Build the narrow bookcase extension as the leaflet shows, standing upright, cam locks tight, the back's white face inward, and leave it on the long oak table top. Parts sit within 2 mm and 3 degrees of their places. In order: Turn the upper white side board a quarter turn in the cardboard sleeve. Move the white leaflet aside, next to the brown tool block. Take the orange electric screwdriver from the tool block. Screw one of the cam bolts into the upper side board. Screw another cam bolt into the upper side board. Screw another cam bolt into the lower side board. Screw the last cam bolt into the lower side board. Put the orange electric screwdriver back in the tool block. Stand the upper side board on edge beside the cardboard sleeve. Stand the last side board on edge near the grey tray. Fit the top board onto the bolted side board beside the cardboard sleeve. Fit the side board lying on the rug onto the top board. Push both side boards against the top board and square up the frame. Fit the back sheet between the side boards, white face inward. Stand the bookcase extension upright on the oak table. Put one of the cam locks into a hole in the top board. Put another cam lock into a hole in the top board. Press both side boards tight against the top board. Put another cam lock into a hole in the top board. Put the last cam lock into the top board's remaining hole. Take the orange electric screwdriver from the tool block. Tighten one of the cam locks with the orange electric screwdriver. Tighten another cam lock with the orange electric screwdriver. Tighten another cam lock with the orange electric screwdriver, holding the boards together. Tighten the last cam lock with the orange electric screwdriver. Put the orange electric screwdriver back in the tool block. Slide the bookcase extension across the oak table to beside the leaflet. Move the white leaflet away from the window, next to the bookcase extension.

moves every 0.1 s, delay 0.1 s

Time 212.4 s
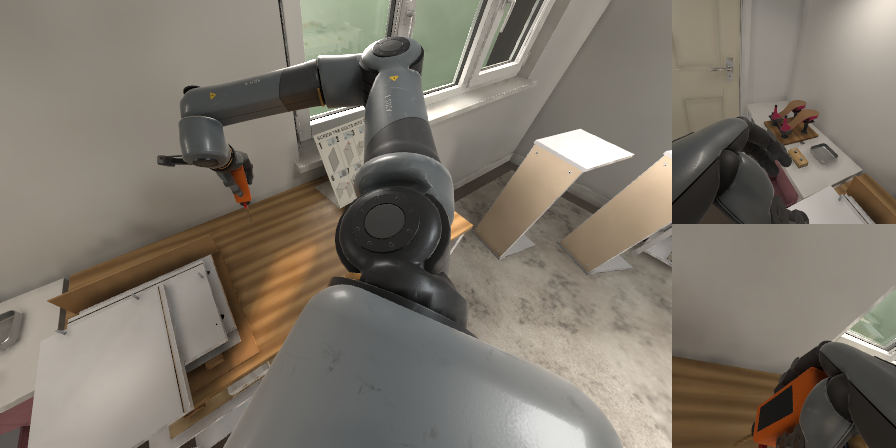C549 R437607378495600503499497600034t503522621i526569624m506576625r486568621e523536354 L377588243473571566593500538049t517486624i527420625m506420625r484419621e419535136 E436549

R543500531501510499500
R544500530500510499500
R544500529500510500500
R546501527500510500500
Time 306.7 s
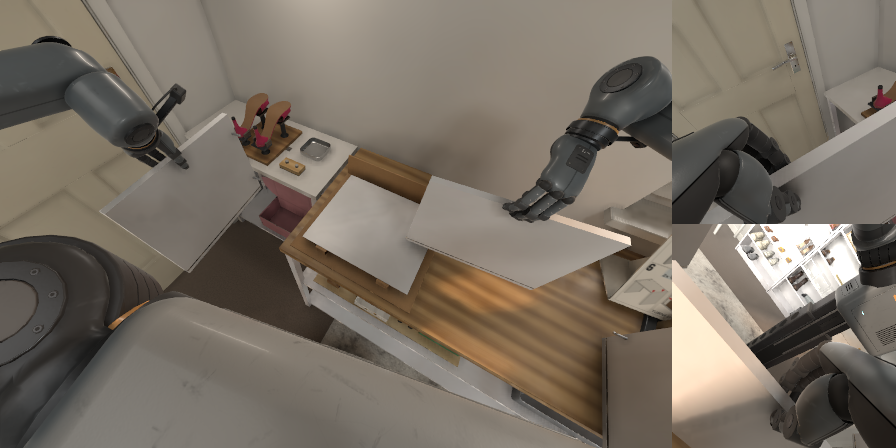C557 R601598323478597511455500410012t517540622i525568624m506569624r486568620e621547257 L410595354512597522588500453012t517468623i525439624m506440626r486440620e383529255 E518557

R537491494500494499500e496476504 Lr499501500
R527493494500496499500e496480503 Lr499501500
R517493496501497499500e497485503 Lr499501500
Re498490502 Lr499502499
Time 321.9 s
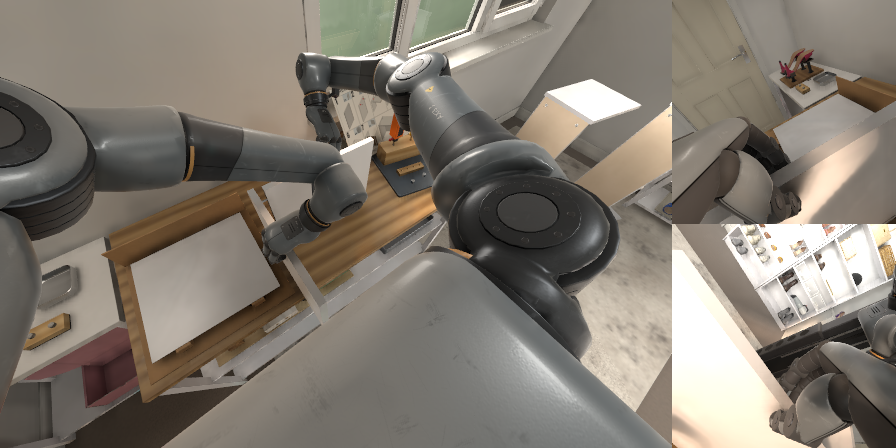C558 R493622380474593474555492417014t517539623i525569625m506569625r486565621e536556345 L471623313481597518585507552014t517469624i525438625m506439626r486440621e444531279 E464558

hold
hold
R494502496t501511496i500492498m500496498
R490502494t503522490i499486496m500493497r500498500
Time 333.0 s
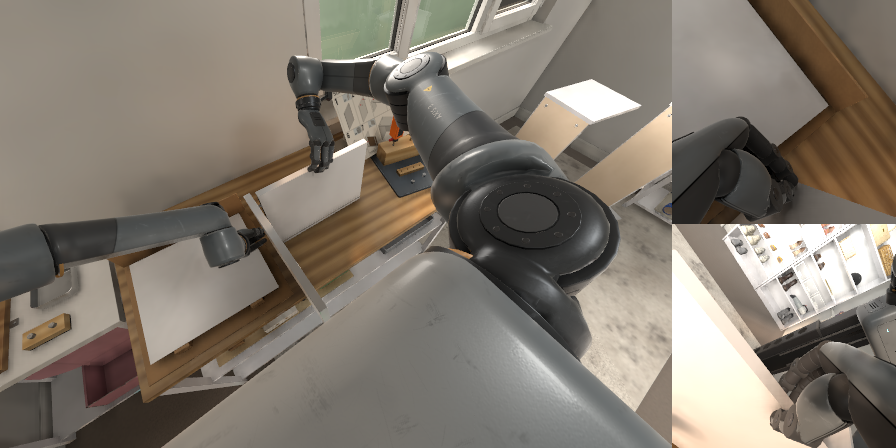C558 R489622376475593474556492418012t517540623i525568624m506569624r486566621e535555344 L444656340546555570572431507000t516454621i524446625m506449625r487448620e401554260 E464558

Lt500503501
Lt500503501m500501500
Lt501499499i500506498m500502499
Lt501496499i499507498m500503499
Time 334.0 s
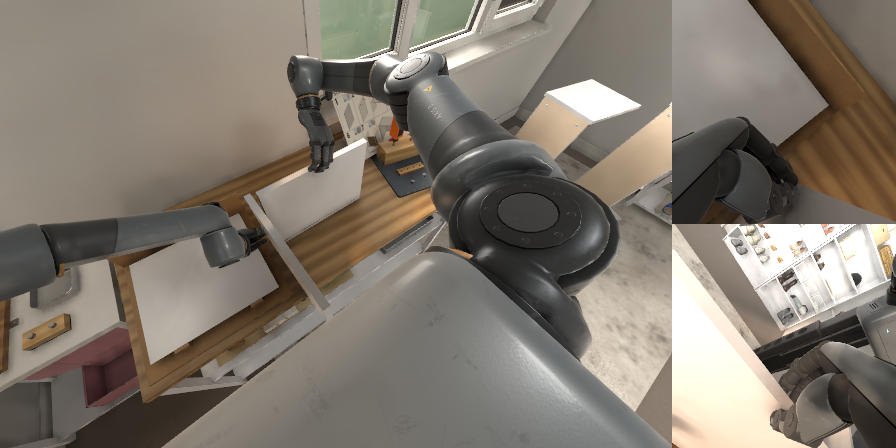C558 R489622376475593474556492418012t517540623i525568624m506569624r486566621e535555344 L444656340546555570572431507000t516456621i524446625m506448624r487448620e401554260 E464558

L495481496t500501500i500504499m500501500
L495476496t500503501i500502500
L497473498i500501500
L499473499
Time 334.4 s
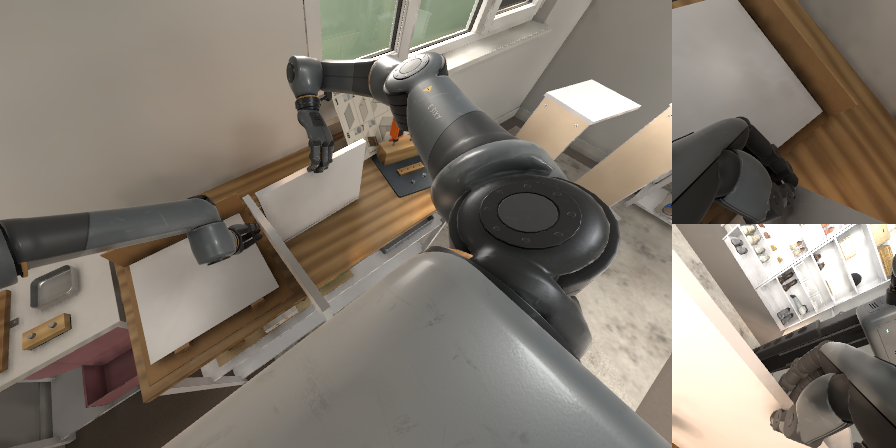C558 R488622376475593474556492418012t517540623i525568624m506569624r486566621e535555344 L442647339547554570571430506000t516458621i524447625m506449624r487448620e399548257 E464558

L502479501
R501500500 L506487504e503486502
L508493505t500499500i500503499m500501500
L508497505t500497499i500505498m500502499
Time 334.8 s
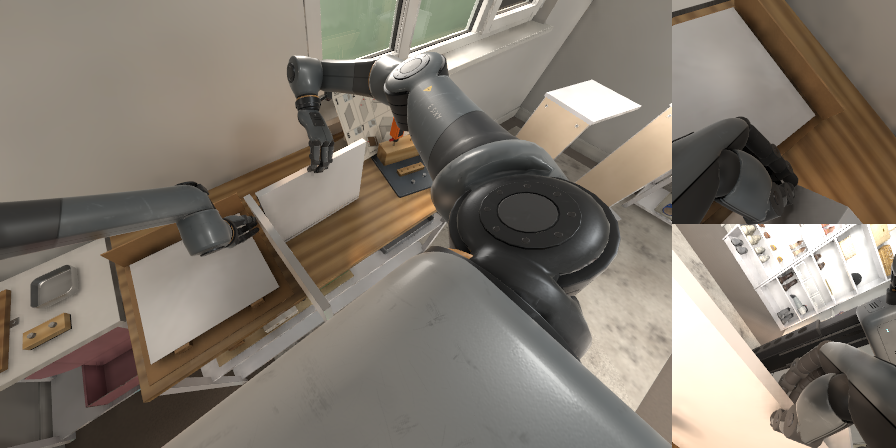C558 R489622376475593474556492418012t517540623i525568624m506569624r486566621e535555344 L443639339546554570572431506000t516456620i524446625m506449625r487448620e398541256 E464558

L509498505t500497499i499506498m500503499
L509497505
L508498505t500500499
Lt500503502i500505499r500504500
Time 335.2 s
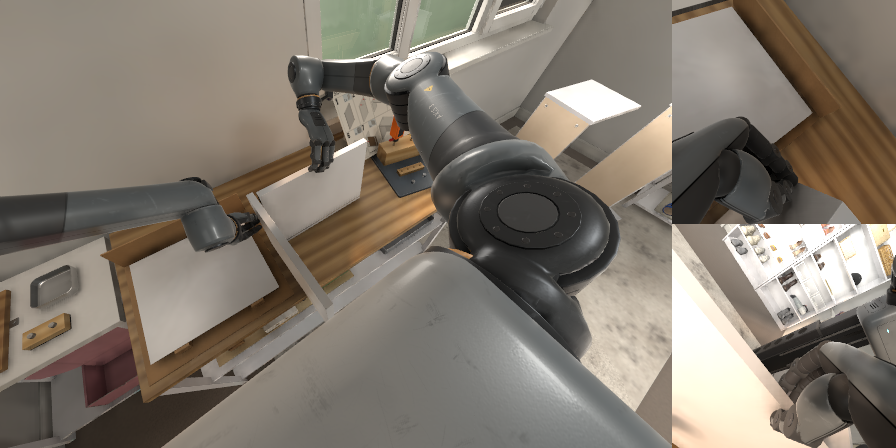C558 R489622377475593474556492417012t517540623i525568624m506569624r486566621e535555344 L445638340546555570572431507000t516453619i524446626m506447625r487448620e399541257 E464558

hold
R495500497 L502500501i500506498
L502500501t501501501r500498500
Lt501500500i499507497
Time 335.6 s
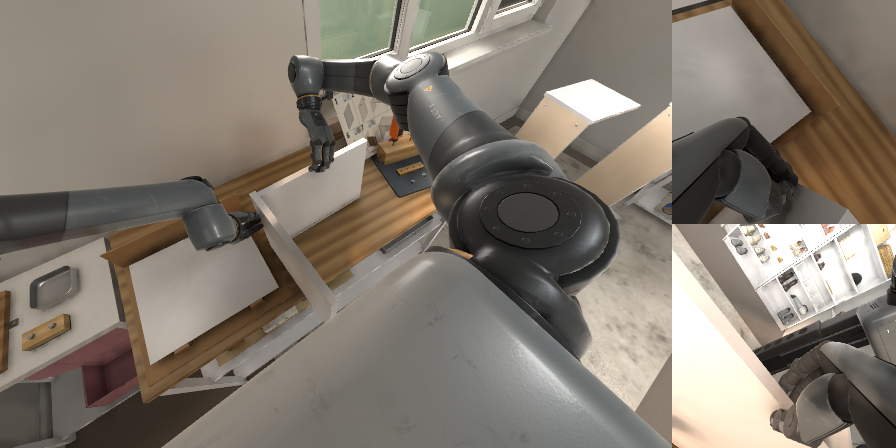C558 R489622377475593474556492418012t517540623i525567624m506569624r486566621e535555344 L445638341546555570572431507000t516454620i524446626m506448625r487452620e399541257 E464558

Lt501498500i499507497
L503504502t502497500i499508497m500504498
L503511502
L503516502i499509497
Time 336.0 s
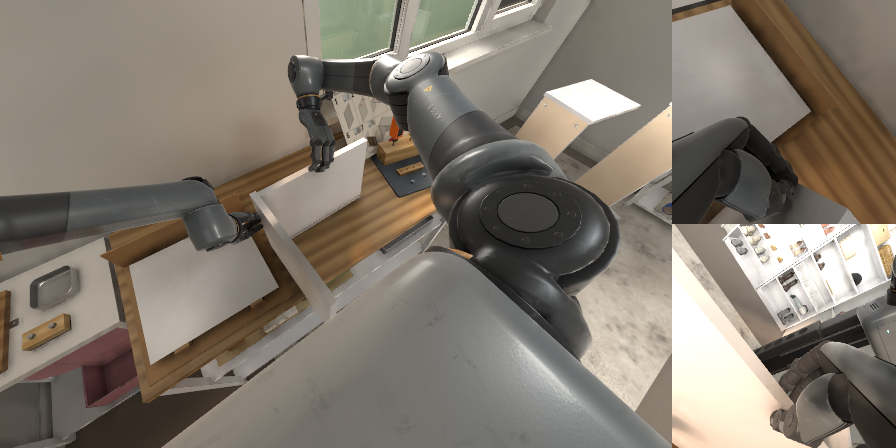C558 R489622377475593474556492418012t517540623i525567624m506569624r486566621e535555344 L445638341546554570572431506000t516453620i524446626m506448625r487449621e399541258 E464558

L503519502t501497500
L502520502
L502520503
L503520503
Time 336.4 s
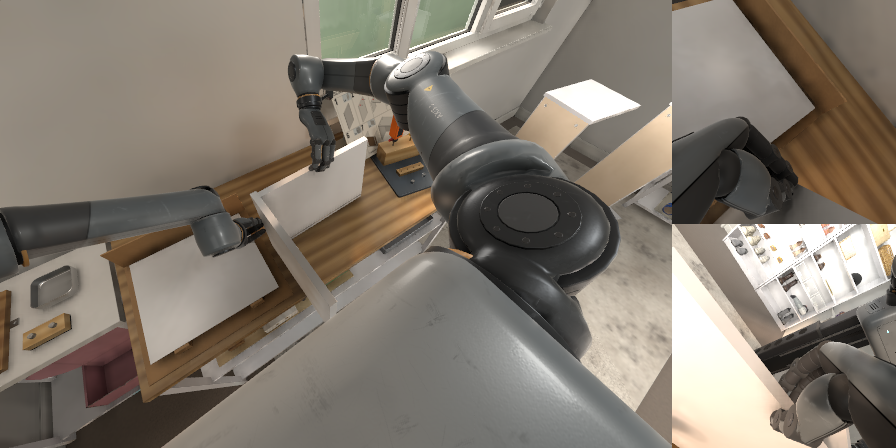C558 R489621377475593474556492418012t517540623i525568624m506569624r486566621e535555345 L445645341546554570572431506000t516453621i524446626m506448625r487449621e400546259 E464558

L503520503
L502520503
L502518504t501498499i499509497m500504498
L502514503t501499499i499508497e506505505
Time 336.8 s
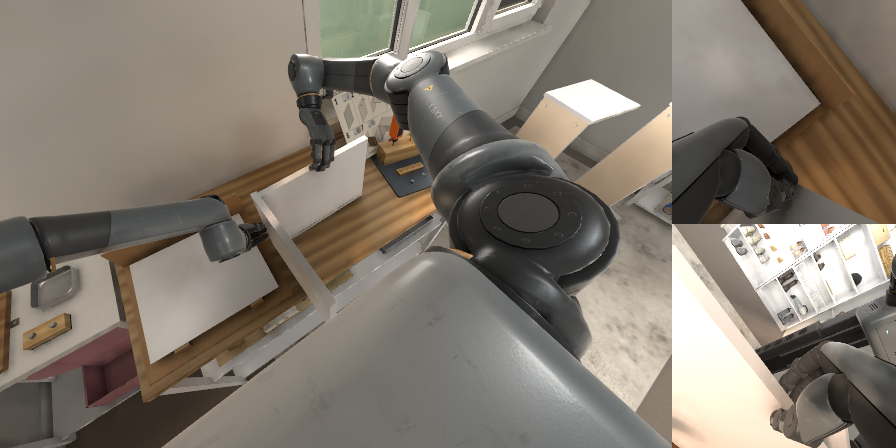C558 R489621377475593474556492418012t517540623i525568624m506569624r486566621e535555345 L446652341546554570572431506000t516452621i524446626m506448625r487449621e401551261 E464558

Lt501501499i499507497m500503498
Lt501499499i499508497
hold
Rt504530484i499481493 Lt501499499i499506498
hold
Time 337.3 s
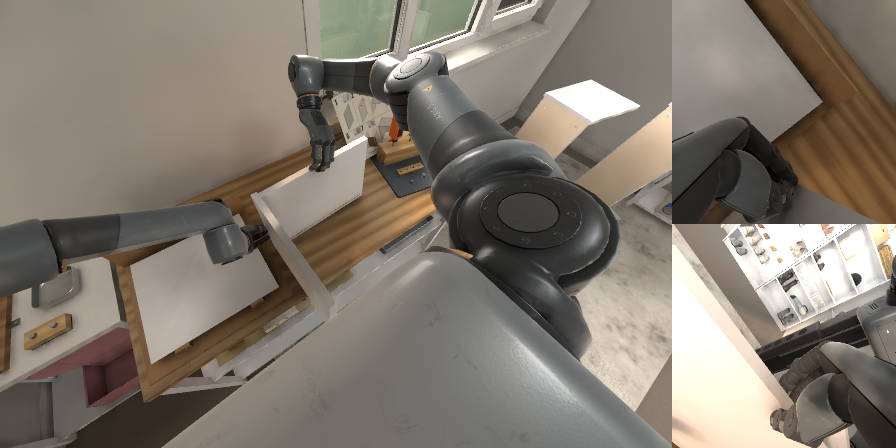C558 R489622377475593474556492418012t517540623i525568624m506569624r486566621e534555345 L446654341546554570572431506000t516453620i524446625m506448625r487449621e402553262 E464558

Lt500499499
R493504498
hold
Lt501502502i500505499r500504500
hold
Lt501501502i500505498m500502499r500499500
Lt501499501i499507497m500503499
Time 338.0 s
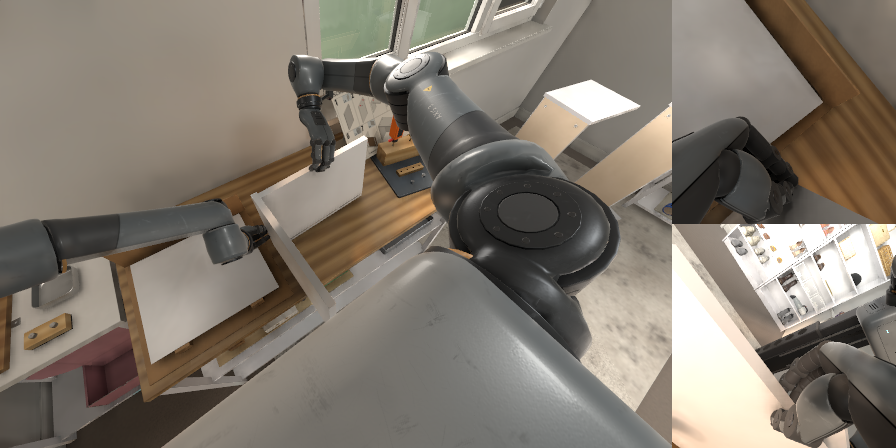C558 R489622377475593474556492418012t517540623i525568624m506570624r486567621e534555345 L446654341546554570572431506000t516454620i524446626m506448625r487452621e402553261 E464558

Lt501498500
Lt501497500i499508497
Lt502497500i499509497m500504498
Lt502497500
Li499508497
Lt501498499
Lt500505501i500504499m500502499
hold
Lt500504501
Lt501499499i499507497m500503498
Lt501498499
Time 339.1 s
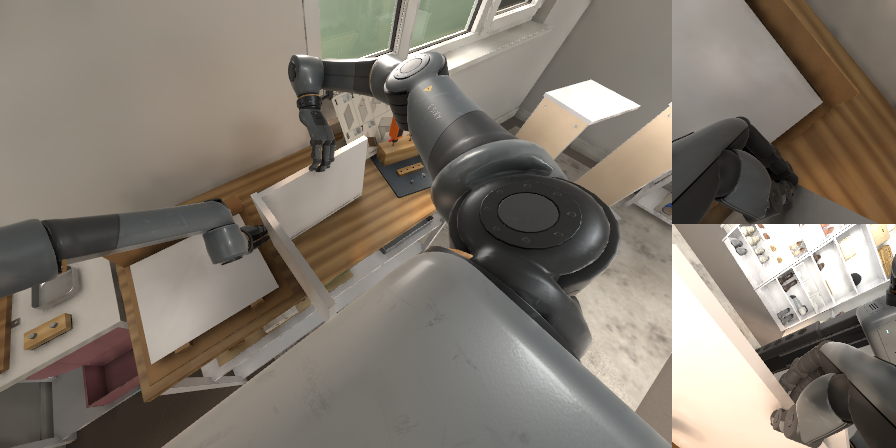C558 R489621377475593474556492418012t517540623i525568624m506570624r486567621e534555345 L446654341546554570572431506000t516454620i524446626m506448625r487448621e402553261 E464558

hold
Lt501499500
hold
R495504499 Lt500500499i500505498m500502499
R497504501t503528486i499482494m500490497
R497506501t501514495i500491498m500495499r500498500
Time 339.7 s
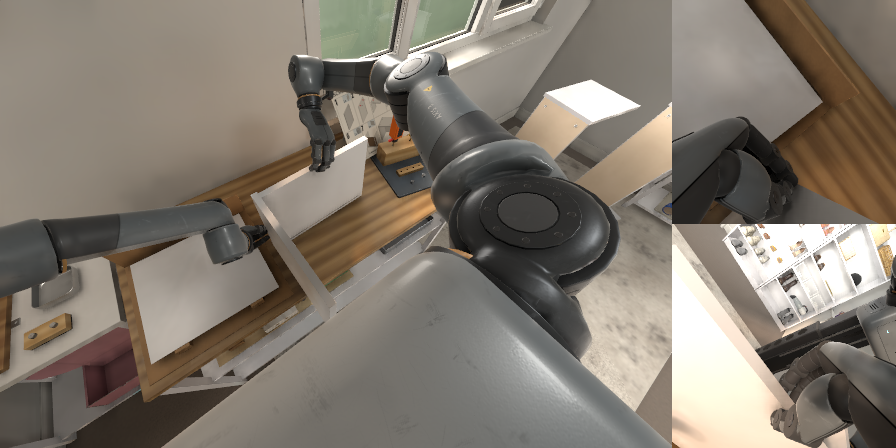C558 R490622377475593474556492418012t517540623i525568624m506570624r486567621e535555345 L446654341546554570572431506000t516454619i524447625m506448625r487448621e402553261 E464558

Rt501500500i500500501m500499500r500500499 Lt500502501i500504499r500504500
Rt500499500i500501500m500501500r500501500 Lt501502502m500503500
Rt500499500i500502500m500502500r500502500 Lt501501502m500502500r500499500
Rt499498499i500502499m500502499r500503500 Lt501499501i500505498m500502499r500498500
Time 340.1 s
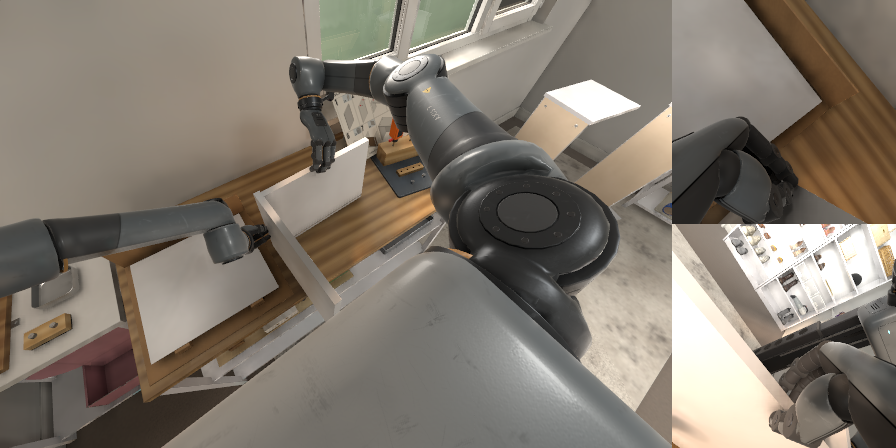C558 R490623377475593474556492418016t517538623i526570625m506571625r486567621e534556345 L446654342547554570572430506000t516456620i524447625m506449625r487452621e402553261 E464558

Rt500497500i500502500m500503500r500504500 Lt501497500r500497500
R501502501t500485501i501509500m500509500r499510500 L501503502t501496500i499506498m500502499
Rt500480501i501514500m500513500r499511500 Lt501496500m500503499
Ri501512500m500510500r499508500 Li499507497m500503498
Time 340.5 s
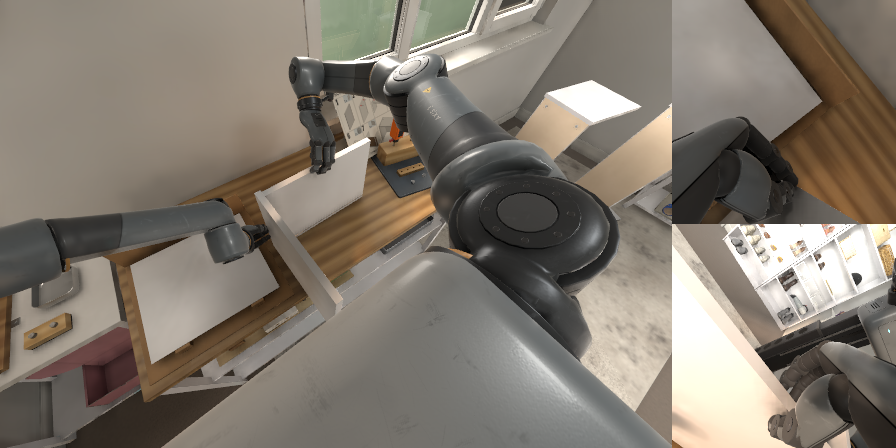C558 R490623377475593474556492417030t517531624i526576625m506578625r485574621e535556344 L447655342547554570572430506000t516454620i524447625m506448625r487449621e403554261 E464558

Rt500489500i500504500m500502500r500502500 Lt501500500i500505498m500502498
Ri500497500m500496500r500498500 Lt501504501i500503499m500501499
Ri499495500m500495500r500498500 Lt500504501
Ri499495500m500495500
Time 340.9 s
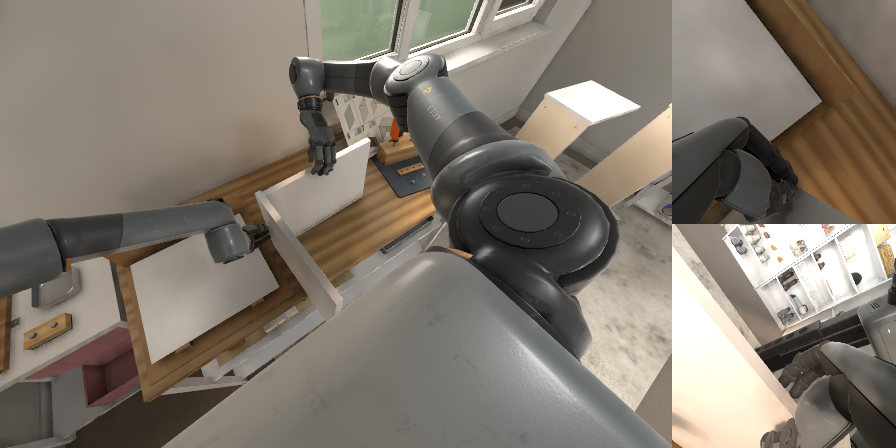C558 R490623377475593474556492417049t517517624i527582625m506582625r485578621e535556345 L447655342547554570571430506000t516454621i524446625m506448625r487448621e403554262 E464558

Ri500496500m500496500
Li500503499
hold
R499501500 L501506500t500504501
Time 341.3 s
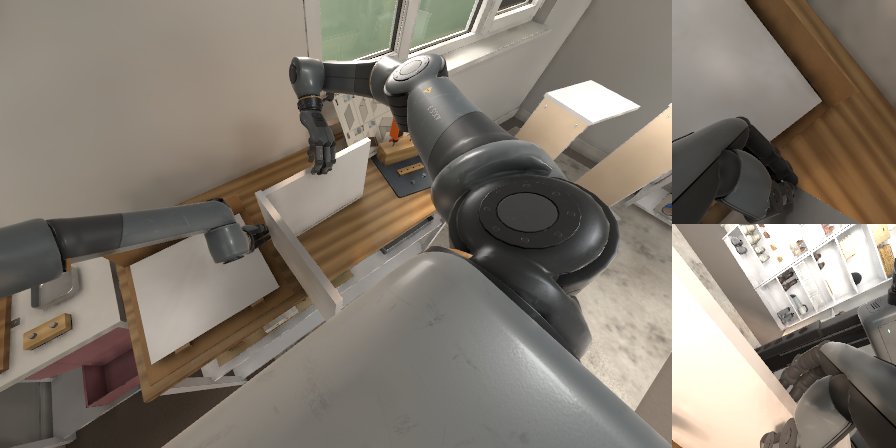C558 R490623377475593474556492417045t517516624i526578625m506578625r485578621e535556345 L447655342547554570571430506000t516455621i524446626m506448625r487448621e403554262 E464558

L500513500
L500518500
L500520501
L501519501
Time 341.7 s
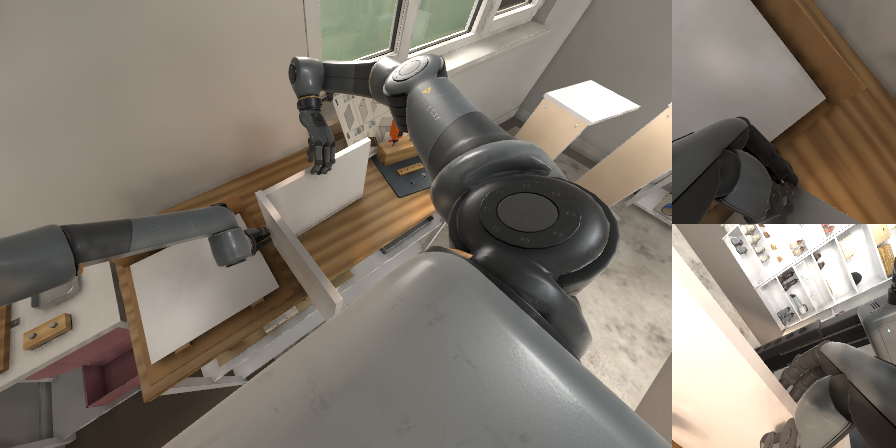C558 R489623377475593474556492417045t517516624i526578625m506577625r485578621e535556345 L447660342547554570571430506000t516456621i524446625m506448625r487448621e404557262 E464558

L503514502
L505509503t500501500i500503499
L506505505t500498499i500505498m500503499
L506503504t500498499
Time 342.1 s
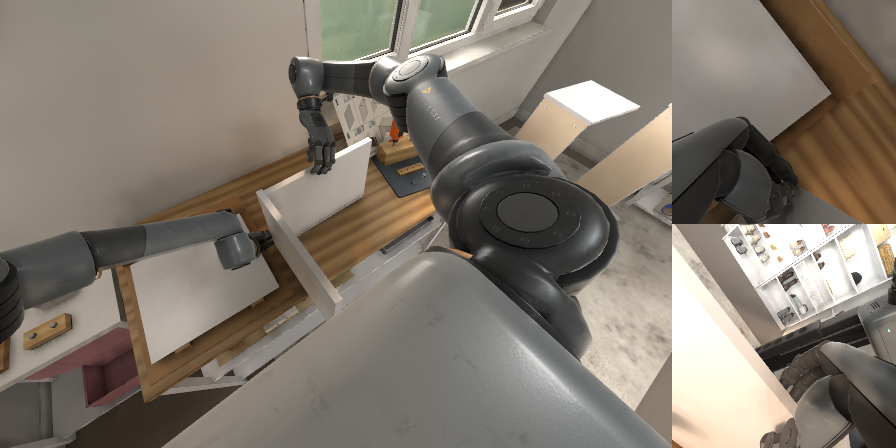C558 R489623377475593474556492417045t517516624i526578625m506577625r485578621e535556345 L447665343547554570571430506000t517455620i524446625m506448625r487448621e406562263 E464558

hold
Lt500500501r500504500
Lt500501501i500505499
Lt500500501m500502499r500499500
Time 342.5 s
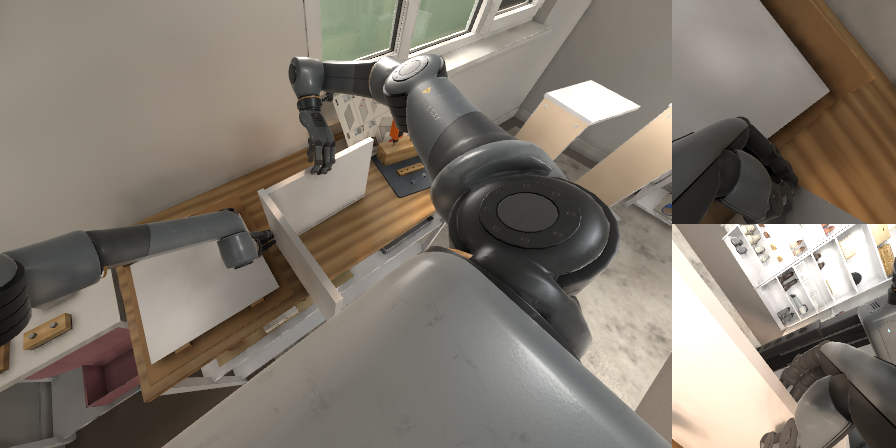C558 R489623377475593474556492417045t517516624i526578625m506577625r485578621e535556344 L448665343547554570572430506000t516455620i524447625m506449625r487450621e407563263 E464558

R501495500 L498499498t501499500i499506498r500498500
R501486500 L492497493t501498500i499507497m500503498r500497500
R502477500 L484491488499500502500t501498500i500505497m500502498r500498500
R502471498 L479486483497500504500t501501501i500502499m500499499r500498500e486474493
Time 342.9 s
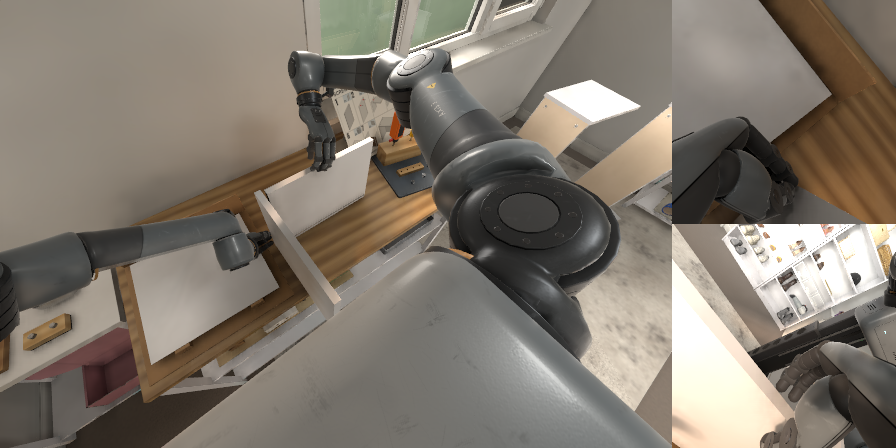C558 R490619377475593474556492417045t517516624i526578625m506577625r485578621e536554344 L446664341547554570572431506000t516456621i524447625m506449625r487449621e405562262 E464558

R512470499501496500500 L476479480495499508500t500510502i501494500m500491500r499492500
R528475500503492499500e524471499 L476474479492498511500t500511503i501492501m500492501r499494500
R541480502504488499500e530469497 L477471479491498513500t500510502i501493500m500493500r499493500
R548485502504486499500e535473493 L478470477490498514500t500508501i501494500m500494500r499494500
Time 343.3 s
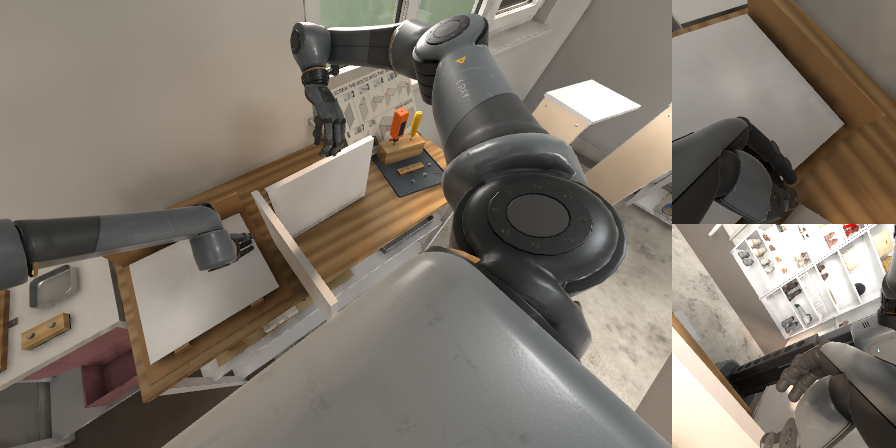C558 R498605377478594475562494422045t517516624i526578625m506577625r485578621e544544345 L436654332538566565580441513006t516464623i525441625m506442625r486442621e401548259 E464558

R550487502505485499500e536476491 L477470477490498514500r500494500
R550488502505485499500e535478489 L476471478490498514500t500506500i500495500m500494500r499494500
R550489501505485499500 L476471478490498514500i500497500m500497500
R550490500505484499500t500499500m500501500r500501500 L476470478490497514500t500504500i500495500m500496500r500496500
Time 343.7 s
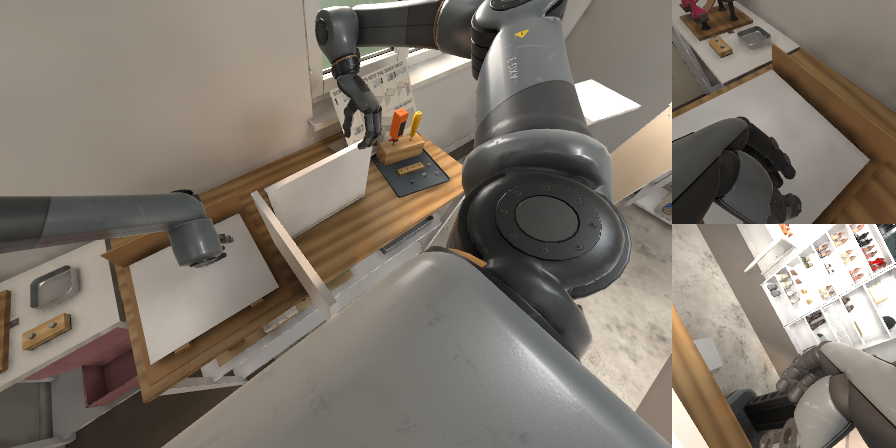C558 R520600378484596478578499438045t517516624i526578625m506577625r485578621e559535341 L425641322521581556589461523018t516471624i525436625m506436625r486435621e399534256 E464558

R551494498505484498500i500501500 L477471478490497514500t500504500m500496500r500497500
R551497496505484498500 L478471478490498514500t500505500i500495500m500495500r500495500
R551501494505484499500t500498500i500502500m500502500r500502500 L479474480491498513500m500496500
R550503492505484499500t500499500i500501500m500501500r500501500 L481477483492498512500t500504500i500495500m500496500r500495500
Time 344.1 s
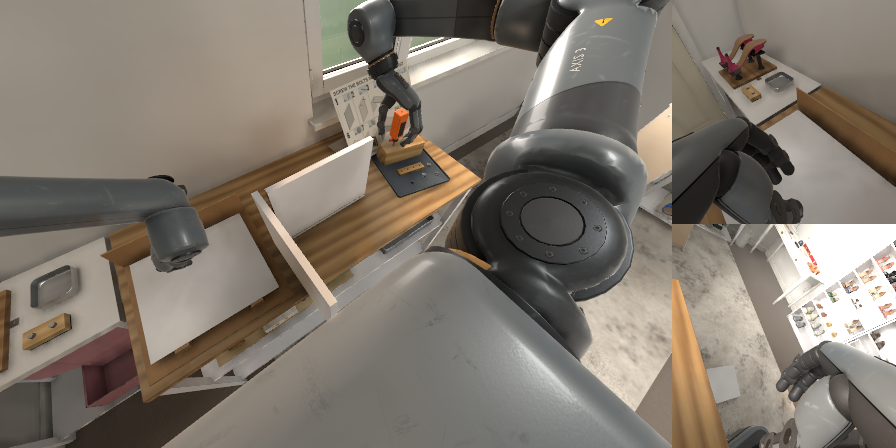C558 R542597377490598482591502459047t517515624i526578625m506578625r485579621e575529333 L414628312502590544594484529028t516475624i526431625m506431625r485431621e400522253 E464558

R549506491506484499500t500497500i500502500m500503500r500502500 L485483486494498510500t501504500m500496500
R548508490506484499500t500499500i500500501m500501500r500500501 L490488490495499507500t501509500i501492500m500492500r499492500
R548509489505484498500t500497500i500503500m500503500r500503500 L494493495t500513500i501488500m500487500r499488500
R548509490505484498500t500499500i500501500m500501500r500501500 L497498498t500512500i501489500r499489500
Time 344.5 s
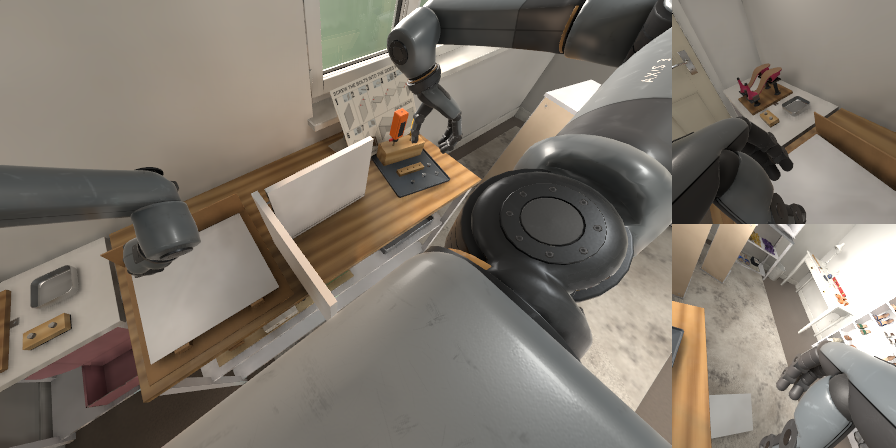C558 R564600373495599488598503482050t517513624i527580625m506581625r484580621e592527319 L408621307490593536595498532041t517482624i526424625m506424625r485424621e401516251 E464558

R548508490506484499500t500497500i500503500m500503500r500503500
R548508490506484499500t500499500i500501500m500500499r500501500e526504451
R545508491505486499500t500497500i500503500m500503500r500503500 Lt500501500
R539508492504488499500t500499500i500501500m500501500r500501500
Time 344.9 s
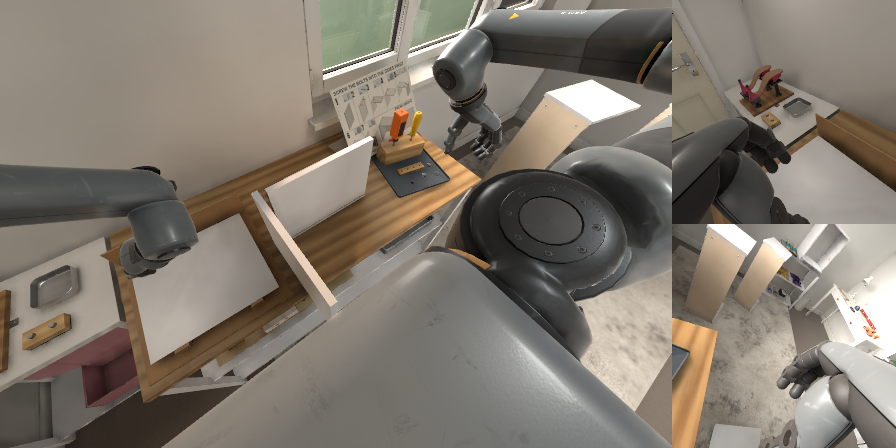C558 R585603369498600496600502507054t517511624i527582625m506582624r484583621e604527300 L408621307490593536595498532060t517491624i527416625m506415625r484415621e401515250 E464558

R531506494504490499500t500497500i500502500m500503501r500502500
R522505496503493499500
R512503497501496500500m500501500
R504502499500498500500
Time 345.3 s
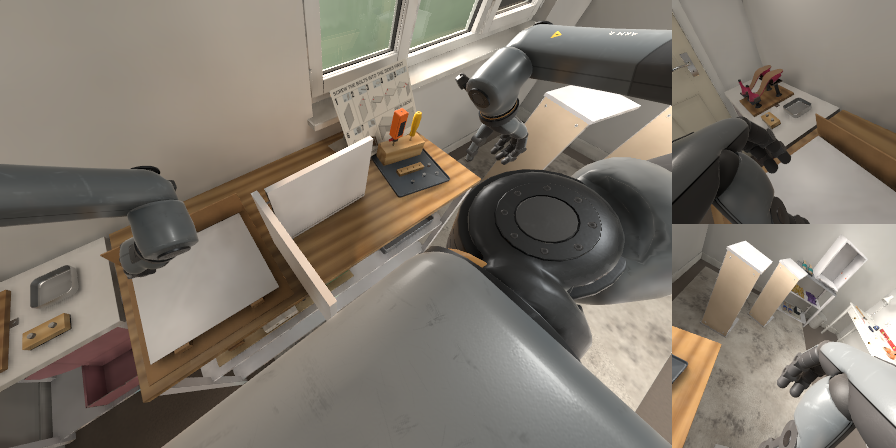C558 R598605366500600500598500521059t517509624i527584625m506585625r484585621e608528286 L408621307489593536595498532060t517492624i527415625m506415625r484415621e401515250 E464558

hold
hold
hold
hold
hold
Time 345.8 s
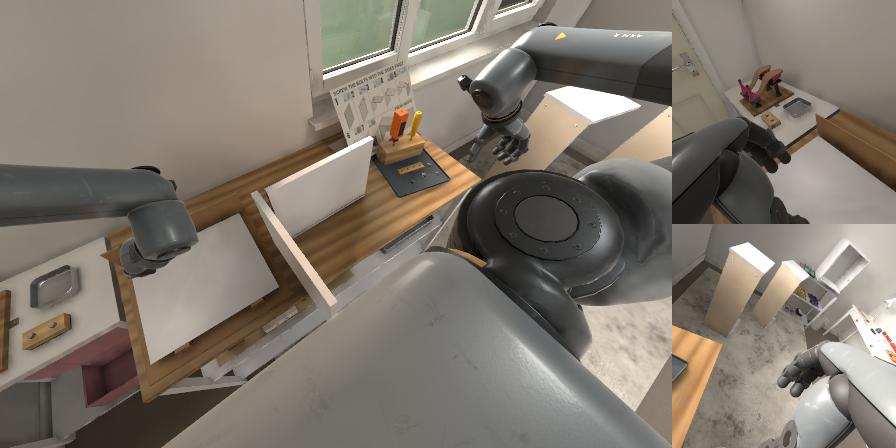C558 R598605366500600500598500522060t517508624i527584625m506585625r484585621e609527284 L408621307489593536595498532060t517492624i527415625m506415625r484415621e401515250 E464558

R499501500
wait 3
B496500501
B486500506
B472500514
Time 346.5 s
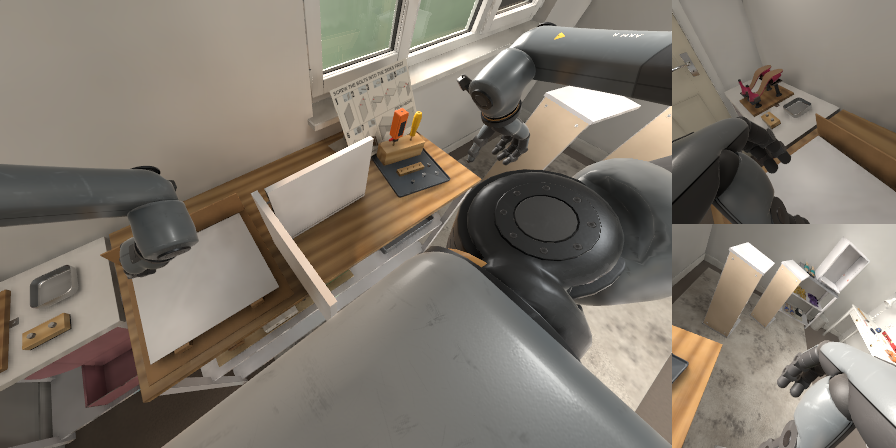C558 R598605366500600500598500522060t517508624i527584625m506585625r484585621e609527284 L408621306490593536595498532060t517492624i527415625m506415625r484415621e401515249 E464558

L502499496500500501500 B459499521
B449499526
R502499495 B442498527
B439498528
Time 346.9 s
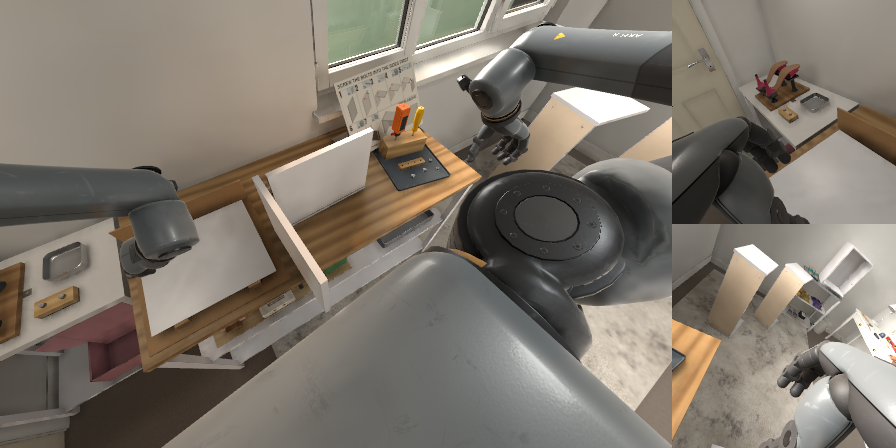C558 R598605366500600500598500522060t517508624i527584625m506585625r484585621e609527284 L408621306489593535595499532060t517492624i527415625m506415625r484415621e402515250 E464558

B440498528
B444499524
B451499521
B462499517
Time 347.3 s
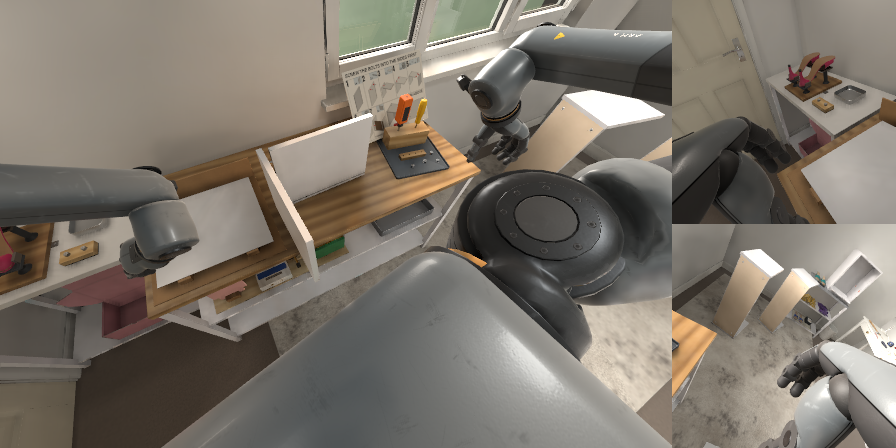C558 R598605366500600500598500522060t517508624i527584625m506585625r484585621e609528285 L407621307489593535595499532060t517492624i527415625m506415625r484415621e401515251 E464558

B476500512
R498502503 B489500504
B495500503
B493500509
